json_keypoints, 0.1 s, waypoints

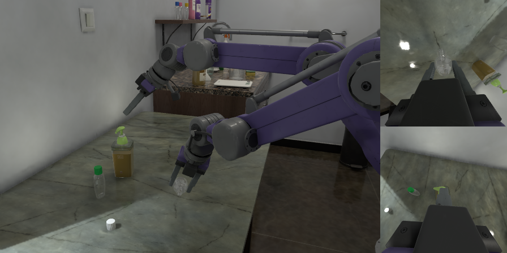R 721 -323 235, 67 7 -74, 10 -99 0, 0. L 493 -204 71, 40 -30 -87, 91 23 35, 42. Camera 219 523 524, 30 -89 -33, -95 -32 1
{"right": {"points": [640.9, -331.4, 324.0, 720.0, -313.5, 235.0, 722.0, -333.4, 235.1]}, "left": {"points": [444.5, -168.6, 174.5, 521.2, -197.3, 81.5, 464.4, -211.4, 59.8]}}

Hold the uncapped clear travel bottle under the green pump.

{"right": {"points": [640.1, -331.5, 323.9, 719.2, -313.5, 234.8, 721.2, -333.6, 234.9]}, "left": {"points": [451.2, -168.6, 176.4, 527.4, -199.2, 84.4, 476.2, -207.4, 62.1]}}
